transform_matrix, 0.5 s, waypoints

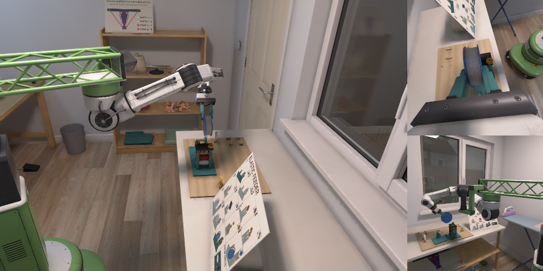R 822 4 1062, -29 -65 -70, -91 41 0, 34. Base. Camera 109 -1098 1659, 47 74 -47, 85 -52 3
matrix: -0.289 -0.912 -0.292 0.822 -0.643 0.411 -0.646 0.004 0.709 0.001 -0.705 1.062; gripper: 0.034
base: 0.000 0.000 0.000

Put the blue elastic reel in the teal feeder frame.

matrix: -0.291 -0.912 -0.289 0.789 -0.646 0.410 -0.644 0.106 0.705 0.000 -0.709 1.018; gripper: 0.025
